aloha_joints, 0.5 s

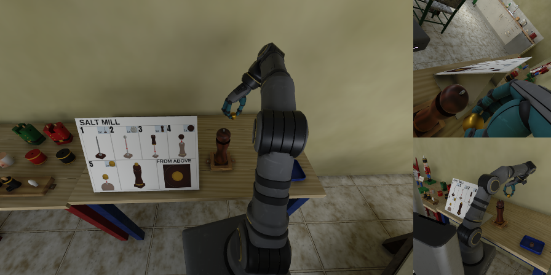R joints 15 27 -11 67 37 104 -116, 464 -69 1042, 0 0 -100, -8 100 0, 18, tips 13 24 104, 20 55 105, 5 54 105. Torso joints 475. Base. Camera 17 140 1446, 65 -16 -74, -23 -97 0
[0.265, 0.468, -0.184, 1.165, 0.652, 1.823, -2.033, 0.22, 0.013, 0.024, 0.104, 0.020, 0.055, 0.105, 0.005, 0.054, 0.105, 0.475, 0.000, 0.000, 0.000]

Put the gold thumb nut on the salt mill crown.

[0.189, 0.346, -0.125, 1.359, 0.558, 1.827, -2.185, 0.04, 0.014, 0.037, 0.100, 0.019, 0.048, 0.103, 0.005, 0.048, 0.102, 0.475, 0.000, 0.000, 0.000]
